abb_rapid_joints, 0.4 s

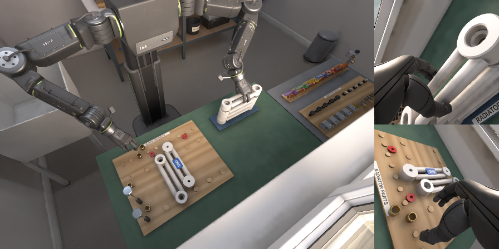R joints 87 88 -119 120 66 -26 10, 409 -328 914, 0 0 -100, 86 52 0, 55, tips 12 6 105, 20 73 106, 5 73 105, -8 34 55, -18 33 50. L joints 86 60 -111 118 34 -67 68, 502 270 937, 0 28 -96, -100 7 2, 46, tips 12 -10 104, 20 -69 105, 5 -70 105, -9 -36 47, -18 -35 42. Torso joints 786. Base. Camera 843 -338 1642, -43 33 -84, 58 82 2
T_ROB_R: MoveAbsJ [87.1,88.0,-118.5,119.7,66.3,-26.3,9.7], vmax, fine, tool0;
T_ROB_R: g_MoveTo 54.9;
T_ROB_R: Set_thumb [12.4,5.5,104.7];
T_ROB_R: Set_index [19.6,72.9,105.6];
T_ROB_R: Set_middle [4.7,73.1,105.2];
T_ROB_R: Set_ring [-8.4,34.2,55.1];
T_ROB_R: Set_little [-18.3,33.2,49.7];
T_ROB_L: MoveAbsJ [85.7,59.6,-110.9,117.6,33.9,-66.6,67.7], vmax, fine, tool0;
T_ROB_L: g_MoveTo 46.2;
T_ROB_L: Set_thumb [12.2,-10.3,104.4];
T_ROB_L: Set_index [20.2,-68.6,105.4];
T_ROB_L: Set_middle [5.0,-69.7,105.0];
T_ROB_L: Set_ring [-8.8,-36.3,46.7];
T_ROB_L: Set_little [-18.5,-35.0,42.3];
Set_torso [785.8];
Set_base [0.0,0.0,0.0];

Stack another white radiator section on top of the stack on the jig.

T_ROB_R: MoveAbsJ [87.1,88.0,-118.6,119.7,66.2,-26.1,9.7], vmax, fine, tool0;
T_ROB_R: Set_thumb [12.5,5.6,104.7];
T_ROB_R: Set_index [19.6,73.1,105.6];
T_ROB_R: Set_middle [4.7,73.2,105.2];
T_ROB_R: Set_ring [-8.4,34.3,54.5];
T_ROB_R: Set_little [-18.1,33.2,49.8];
T_ROB_L: MoveAbsJ [85.0,58.4,-112.9,116.2,31.9,-65.3,69.8], vmax, fine, tool0;
T_ROB_L: g_MoveTo 31.0;
T_ROB_L: Set_thumb [13.2,-35.3,98.8];
T_ROB_L: Set_index [19.1,-56.9,103.9];
T_ROB_L: Set_middle [4.7,-57.6,102.3];
T_ROB_L: Set_ring [-9.1,-35.7,46.5];
T_ROB_L: Set_little [-18.1,-35.0,42.2];
